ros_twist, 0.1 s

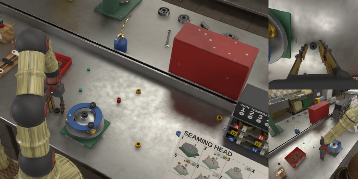R 366 352 24, 0 0 -100, -43 90 0, 44. Base. Camera -287 -689 1467, 52 44 -73, 68 -73 5

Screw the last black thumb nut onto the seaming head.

twist: {linear: {x: 0.000, y: 0.000, z: 0.000}, angular: {x: 0.00, y: 0.00, z: 0.00}}
gripper: {position: 0.019}
cmd_vel: {linear: {x: 0.000, y: 0.000}, angular: {z: 0.00}}
